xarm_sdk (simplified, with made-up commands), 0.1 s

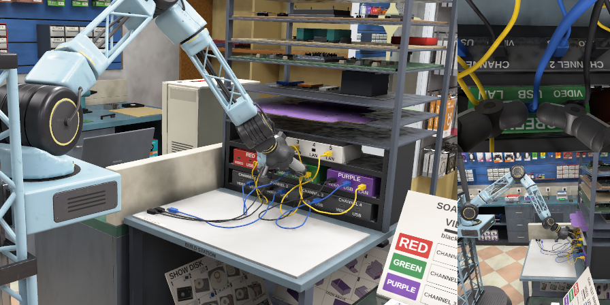R 925 25 131, 80 11 -60, -9 99 7, 8, tips 0 -18 159, 30 96 175, 0 13 161, -30 95 176. Base. Camera -443 -999 579, 71 67 -23, 69 -72 3
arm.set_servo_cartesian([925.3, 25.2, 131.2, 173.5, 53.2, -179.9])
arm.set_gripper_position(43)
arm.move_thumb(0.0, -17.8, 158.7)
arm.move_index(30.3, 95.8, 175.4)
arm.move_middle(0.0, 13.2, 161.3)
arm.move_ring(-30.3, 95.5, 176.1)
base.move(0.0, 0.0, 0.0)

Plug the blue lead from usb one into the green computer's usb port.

arm.set_servo_cartesian([925.6, 25.2, 131.8, 173.4, 52.9, -179.7])
arm.set_gripper_position(0)
arm.move_thumb(0.0, -17.8, 157.7)
arm.move_index(30.3, 119.8, 161.4)
arm.move_middle(0.0, 15.2, 159.3)
arm.move_ring(-30.3, 118.5, 162.1)
